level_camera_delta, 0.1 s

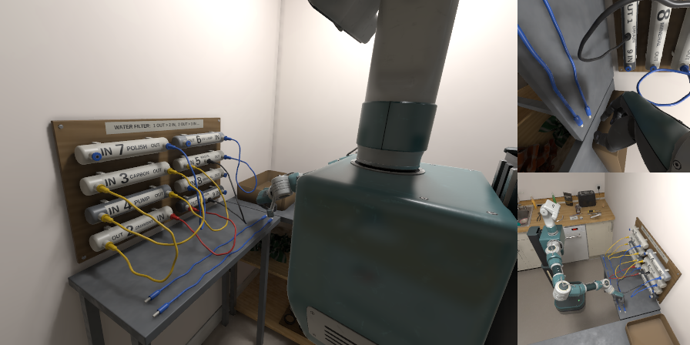R 71 434 970, 35 73 59, -88 4 48, 11, tips 15 28 125, 15 65 125, 6 43 74, -10 40 66, -21 39 59. Base. Camera 505, 1 27 96, 100 -5 0

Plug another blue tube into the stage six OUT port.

R501504500501501500499t500500500i500500500m500500500r500500500l500500500 B500500500
